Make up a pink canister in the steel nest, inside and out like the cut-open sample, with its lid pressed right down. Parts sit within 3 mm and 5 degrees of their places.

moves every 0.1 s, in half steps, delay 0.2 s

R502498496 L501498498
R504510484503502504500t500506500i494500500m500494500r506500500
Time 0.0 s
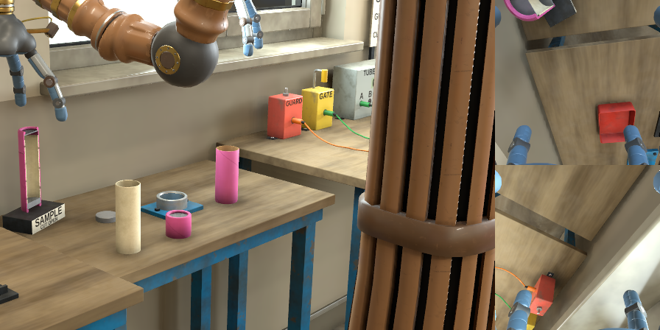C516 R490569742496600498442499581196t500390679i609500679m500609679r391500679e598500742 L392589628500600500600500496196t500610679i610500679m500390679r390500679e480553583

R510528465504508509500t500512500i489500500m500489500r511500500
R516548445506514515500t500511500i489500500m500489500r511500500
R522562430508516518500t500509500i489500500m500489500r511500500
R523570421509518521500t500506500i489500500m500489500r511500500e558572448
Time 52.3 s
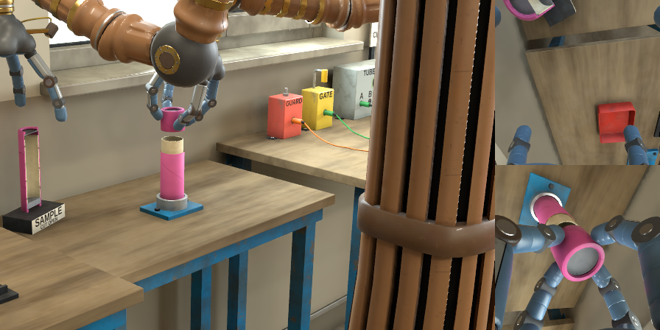C516 R467601681465593511458474587048t500467678i534500677m500534678r466500678e590540709 L392589627500600500600500496196t500610679i610500679m500390679r390500679e480553583

R503518499
R503516499
R501516498
R501522498
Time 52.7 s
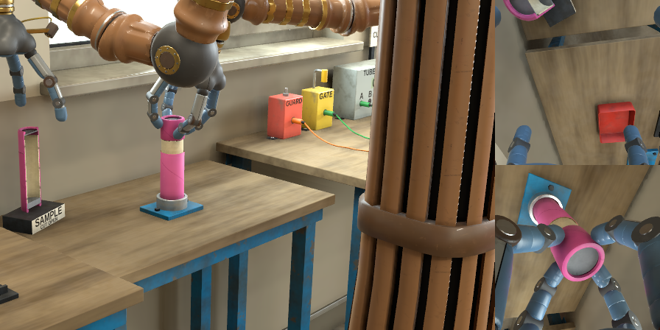C516 R467606681463592512458472587048t500467678i534500677m500534678r466500678e591541708 L392589627500600500600500496196t500610679i610500679m500390679r390500679e480553583

R503528499
R503526499
R503518499
R503514499
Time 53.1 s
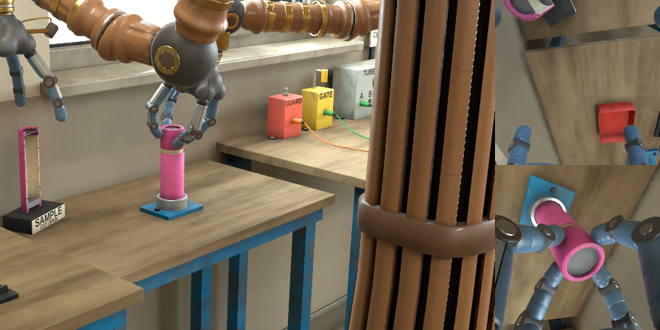C516 R467610681463592511458472586048t500467678i534500677m500534678r466500678e592542706 L392589627500600500600500496196t500610679i610500679m500390679r390500679e480553583

R503516499
R503518499
R503520499t500520490i471499485m500470484r530499484
hold
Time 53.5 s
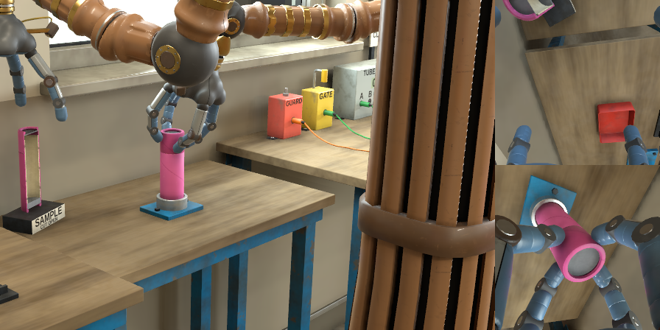C516 R467613681462592512458472586048t500467678i534501677m500535678r466501678e592542706 L392589627500600500600500496196t500610679i610500679m500390679r390500679e480553583

hold
R500508500
R500500500e492494507
R500492500
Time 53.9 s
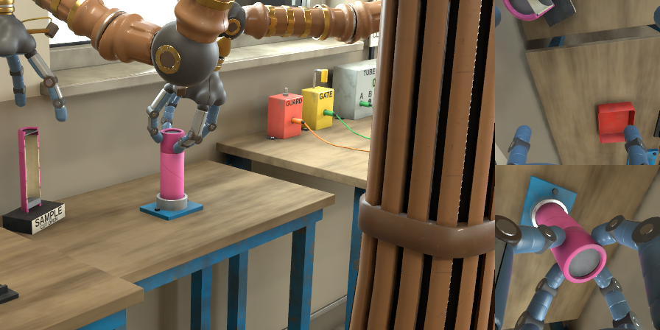C516 R467613681462592512459472587048t500468677i534500677m501535678r467502677e593543705 L392589627500600500600500496196t500610679i610500679m500390679r390500679e480553584

R503486499
R503484499
hold
hold
